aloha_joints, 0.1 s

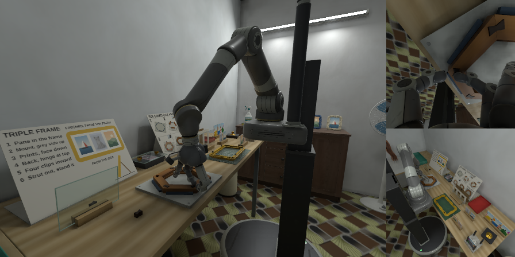R joints -78 46 -11 96 -2 55 77, 239 509 36, -7 -13 -99, 86 -52 1, 15, tips 0 -21 158, 30 123 159, 0 17 158, -30 122 159. Torso joints 765. Base. Camera -61 1073 361, 48 -86 -16, -87 -49 0
[-1.368, 0.807, -0.193, 1.674, -0.040, 0.965, 1.350, 0.10, 0.000, -0.021, 0.158, 0.030, 0.123, 0.159, 0.000, 0.017, 0.158, -0.030, 0.122, 0.159, 0.765, 0.000, 0.000, 0.000]

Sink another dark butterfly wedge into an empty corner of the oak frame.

[-1.367, 0.800, -0.193, 1.673, -0.044, 0.977, 1.346, 0.12, 0.000, -0.021, 0.158, 0.030, 0.125, 0.156, 0.000, 0.020, 0.162, -0.030, 0.125, 0.156, 0.765, 0.000, 0.000, 0.000]
